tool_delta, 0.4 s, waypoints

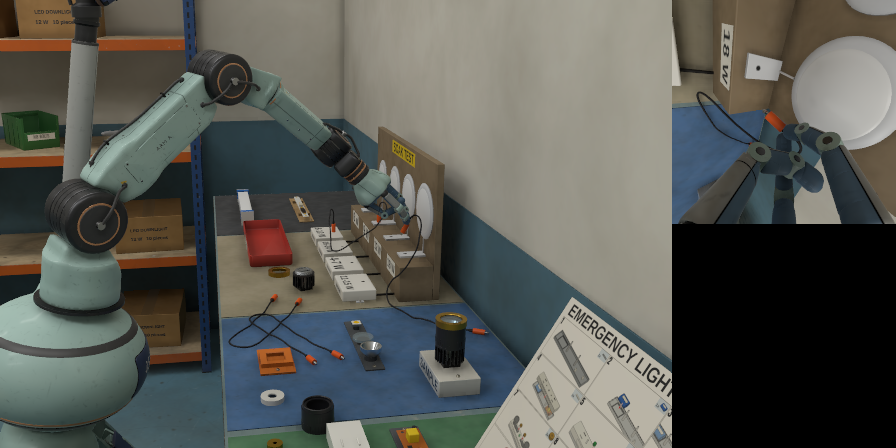R 164 472 1708, 70 71 5, 71 -69 -11, 12, tips 0 29 101, 7 4 146, -5 3 147. Base. Camera 673, 0 27 96, 100 0 0

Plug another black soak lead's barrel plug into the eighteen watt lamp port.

R545471539490510492498t500500500i489498495m511498494 B500500500
